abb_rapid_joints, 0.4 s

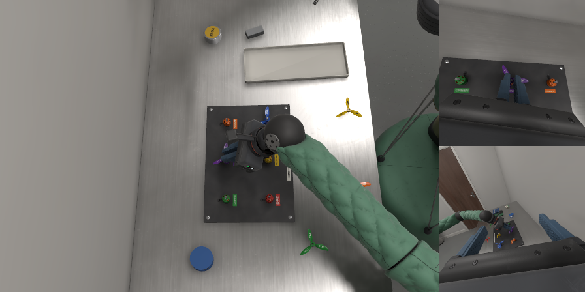R joints 70 127 -59 118 -3 42 -68, 460 -653 328, 81 57 -14, 57 -82 -4, 110. L joints 88 2 -84 96 -118 65 44, 700 -388 45, 38 -52 -76, -82 -58 0, 10. Torso joints 472. Camera 989 9 1178, -23 -34 -91, -72 69 -8
T_ROB_R: MoveAbsJ [70.4,126.8,-59.1,118.5,-3.3,41.8,-67.6], vmax, fine, tool0;
T_ROB_R: g_MoveTo 110.0;
T_ROB_L: MoveAbsJ [88.1,2.0,-84.0,96.0,-118.5,65.2,43.6], vmax, fine, tool0;
T_ROB_L: g_MoveTo 9.6;
Set_torso [471.6];

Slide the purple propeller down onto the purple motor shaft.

T_ROB_L: MoveAbsJ [87.7,2.0,-84.3,96.0,-118.9,65.0,43.7], vmax, fine, tool0;
T_ROB_L: g_MoveTo 6.8;
